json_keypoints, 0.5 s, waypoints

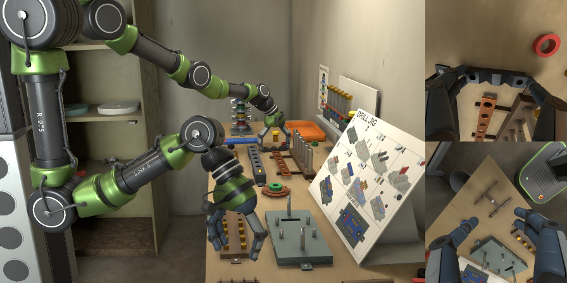R 424 -299 102, 0 0 -100, -77 64 0, 62, tips 0 -40 146, 12 39 147, -12 39 147. L 664 596 20, -2 -9 -100, 100 9 -3, 98, tips 0 58 146, 12 -57 147, -12 -57 147. Base. Camera 372 -987 531, 2 96 -29, 100 -3 -4
{"right": {"points": [423.2, -298.6, 222.1, 454.9, -325.0, 102.3, 392.5, -272.7, 101.9], "thumb": [0.0, -39.8, 145.8], "index": [11.5, 39.0, 146.8], "middle": [-11.5, 38.8, 146.8]}, "left": {"points": [666.4, 606.9, 139.0, 722.3, 600.8, 17.7, 604.8, 590.6, 21.5], "thumb": [0.0, 58.2, 145.8], "index": [11.5, -56.9, 146.8], "middle": [-11.5, -57.0, 146.7]}, "base": [0.0, 0.0, 0.000]}

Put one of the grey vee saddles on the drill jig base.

{"right": {"points": [423.3, -298.8, 222.0, 455.3, -325.4, 102.2, 392.2, -272.5, 101.9], "thumb": [0.0, -40.0, 145.8], "middle": [-11.5, 39.5, 146.8]}, "left": {"points": [656.2, 585.5, 182.7, 698.9, 563.1, 61.5, 600.1, 588.4, 65.0], "thumb": [0.0, 40.3, 146.8], "index": [11.5, -42.9, 147.8], "middle": [-11.5, -43.0, 147.7]}, "base": [0.1, -0.1, 0.000]}
